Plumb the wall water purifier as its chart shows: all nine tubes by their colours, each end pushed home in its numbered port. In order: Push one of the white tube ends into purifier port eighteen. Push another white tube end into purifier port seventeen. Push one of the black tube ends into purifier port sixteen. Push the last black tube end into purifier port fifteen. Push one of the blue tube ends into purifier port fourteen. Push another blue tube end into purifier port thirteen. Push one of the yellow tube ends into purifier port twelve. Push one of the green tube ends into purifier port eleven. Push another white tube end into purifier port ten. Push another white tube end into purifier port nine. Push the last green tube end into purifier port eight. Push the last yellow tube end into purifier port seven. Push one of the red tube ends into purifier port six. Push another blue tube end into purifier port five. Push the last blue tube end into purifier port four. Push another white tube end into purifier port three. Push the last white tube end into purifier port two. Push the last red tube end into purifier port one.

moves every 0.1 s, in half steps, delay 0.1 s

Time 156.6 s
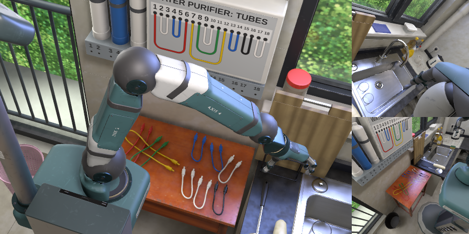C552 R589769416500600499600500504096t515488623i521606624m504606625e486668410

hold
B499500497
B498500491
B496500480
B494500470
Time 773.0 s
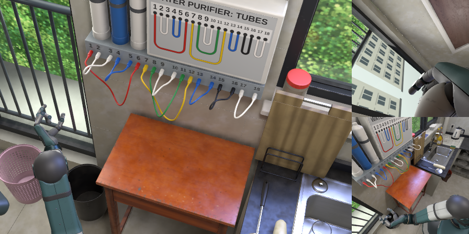C552 R399837521534473590412458521039t515510624i515584626m507543574e421783424

hold
hold
hold
hold
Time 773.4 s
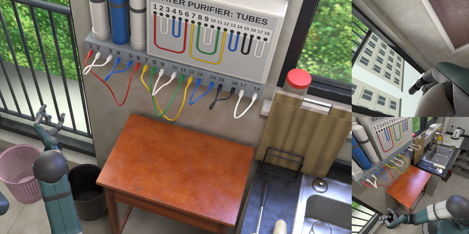C552 R399837521534473590412458521039t515510624i515584626m507543574e421783424

hold
hold
hold
hold
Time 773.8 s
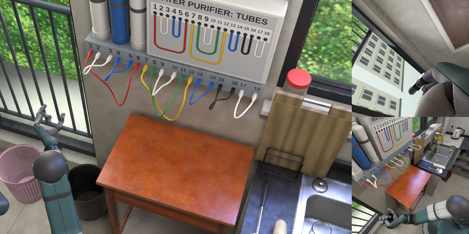C552 R399837521534473590412458521039t515510624i515584626m507543574e421783424

done
